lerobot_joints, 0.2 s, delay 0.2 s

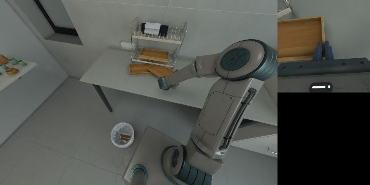R joints -4 35 37 124 70 -58 142, 568 178 844, 77 -23 -60, -30 -95 -1, 6. Torso joints 413. Base. Head 29 55. Camera -13 186 1413, 50 28 -82, 48 -88 0
{"j1.pos": -3.7, "j2.pos": 35.0, "j3.pos": 36.6, "j4.pos": 124.5, "j5.pos": 70.0, "j6.pos": -58.1, "j7.pos": 141.7, "grip.pos": 6, "t1.pos": 412.6, "forward.pos": 0.0, "left.pos": 0.0, "turn_left.pos": 0.0, "pan.pos": 28.9, "tilt.pos": 54.8}

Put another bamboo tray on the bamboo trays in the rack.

{"j1.pos": 0.8, "j2.pos": 33.0, "j3.pos": 37.6, "j4.pos": 128.0, "j5.pos": 53.7, "j6.pos": -48.3, "j7.pos": 141.7, "grip.pos": 0, "t1.pos": 412.7, "forward.pos": 0.0, "left.pos": 0.0, "turn_left.pos": 0.0, "pan.pos": 28.8, "tilt.pos": 54.8}
